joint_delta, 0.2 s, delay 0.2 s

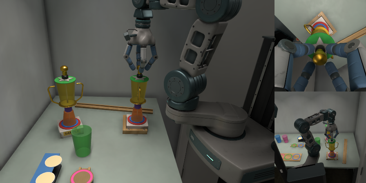R joints 23 41 -21 118 2 84 33, 311 -269 300, 0 0 -100, -15 -99 0, 38, tips 0 -29 157, 29 0 157, 0 29 157, -29 0 158. Torso joints 588. Base. Camera 578 498 553, -29 -86 -41, -95 30 5

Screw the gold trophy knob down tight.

R585374472522473509078501t500500500i499500500m500500500r499500500 B500500500
